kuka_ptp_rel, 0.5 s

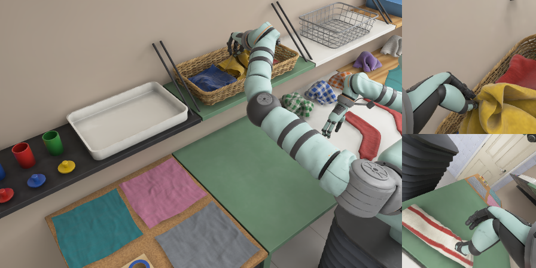R joints 32 48 -19 109 116 -102 -17, 426 -195 134, 0 0 -100, 1 100 0, 40, tips 12 13 104, 18 66 105, 3 66 105. L joints 102 30 -61 56 62 -75 74, 740 45 431, 42 0 -91, -91 1 -42, 0, tips 11 -29 105, 18 -39 105, 2 -41 106. Torso joints 237. Base. Camera -146 796 1028, 64 -42 -65, -58 -81 -4

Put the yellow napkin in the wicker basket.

R: GRIP(39.9)
L: PTP_REL {A1 -0.80, A2 -0.82, A3 -0.54, A4 -1.60, A5 -2.37, A6 2.81, A7 -0.46}
